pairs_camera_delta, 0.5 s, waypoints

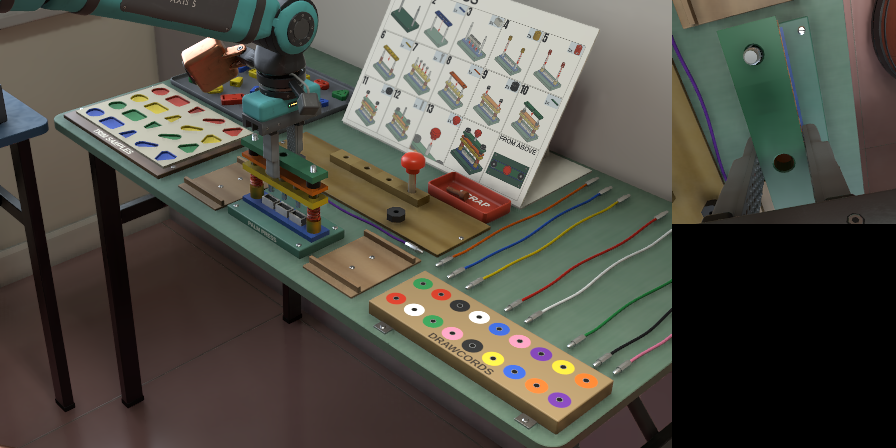R -78 -88 1500, 0 85 52, -74 35 -57, 30. Base. Camera 811, 1 -85 -52

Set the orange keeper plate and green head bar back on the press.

position x=+0 y=+1 z=+0 rotation rx=+0.0 ry=+0.0 rz=-0.1 grip=+12 | base forward=+0 left=+0 turn_left=+0.0
